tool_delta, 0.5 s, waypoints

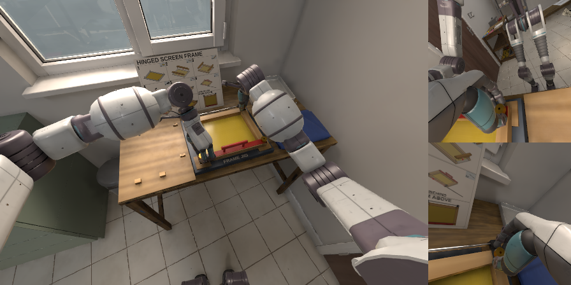R 151 561 657, 0 100 0, 32 0 95, 22, tips 21 36 153, 34 77 155, 9 80 154. L -52 562 351, 2 100 1, -68 1 73, 21, tips 22 -38 152, 34 -80 154, 9 -80 155. Base. Head -8 54. Camera 641, 0 81 59, 100 0 0

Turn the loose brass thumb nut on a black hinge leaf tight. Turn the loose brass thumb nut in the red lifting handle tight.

R498500500501498403514t500494500i500509500m500507500 L502498499499502410514t500508501i500492500m500494500 B500500500 E500500
